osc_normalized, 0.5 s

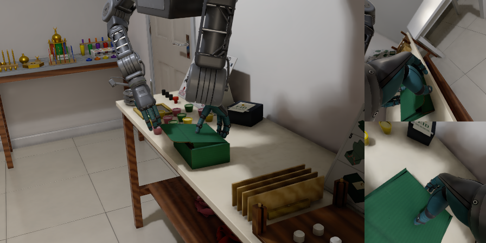R 110 26 881, -36 -4 -93, 92 13 -37, 88, tips 16 -4 125, 21 99 126, 4 100 125, -12 100 121. L -93 92 932, 24 4 -97, 6 100 6, 36, tips 15 -21 124, 21 -72 126, 4 -73 125, -12 -72 122. Base. Camera -488 -1181 1427, 35 87 -35, 92 -40 -5

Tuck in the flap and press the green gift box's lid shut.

[-0.002, -0.003, -0.003, 0.001, -0.023, 0.000, -0.84, -0.003, -0.007, -0.001, 0.000, 0.000, 0.000, 0.000, 0.000, 0.000, 0.000, 0.000, 0.000, 0.124, -0.072, -0.090, 0.014, 0.154, -0.002, 0.24, 0.000, 0.000, 0.000, 0.000, 0.000, 0.000, 0.000, 0.000, 0.000, 0.000, 0.000, 0.000, 0.000, 0.000, 0.000]
